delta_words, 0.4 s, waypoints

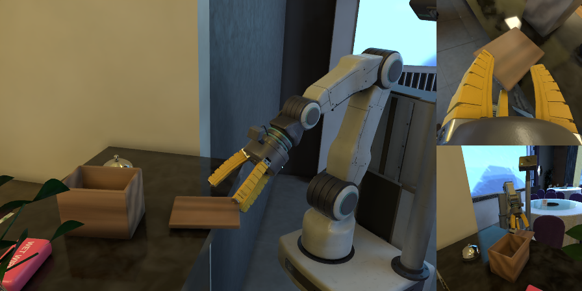R 23 401 693, -65 62 -43, -74 -39 54, 73. Camera 427, 0 38 93, 100 0 0

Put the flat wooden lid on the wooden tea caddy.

R left 11 down 15 near 8 tipnear 2 tipleft 3 close 1
